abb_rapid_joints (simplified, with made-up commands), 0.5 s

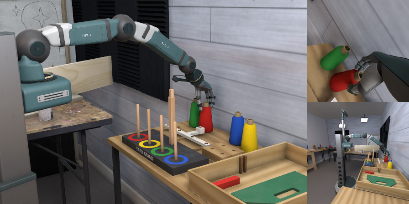R joints 10 77 48 17 -13, 813 -126 119, 0 -14 -99, 100 1 0, 50, tips 15 14 124, 23 78 125, 7 79 125. Torso joints 800. Base. Camera -571 -1180 612, 68 68 -26, 70 -71 -3
MoveAbsJ [10.0,77.2,48.0,17.3,-13.2], v10, fine, tool0;
g_MoveTo 49.8;
Set_thumb [15.0,13.6,124.5];
Set_index [23.4,78.2,125.3];
Set_middle [6.7,78.6,125.3];
Set_torso [799.5];
Set_base [0.0,0.0,0.0];

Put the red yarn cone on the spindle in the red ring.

MoveAbsJ [10.0,79.5,46.2,16.8,-13.2], v40, fine, tool0;
g_MoveTo 42.9;
Set_thumb [15.7,17.5,124.5];
Set_index [23.5,73.4,125.4];
Set_middle [6.7,74.5,125.4];
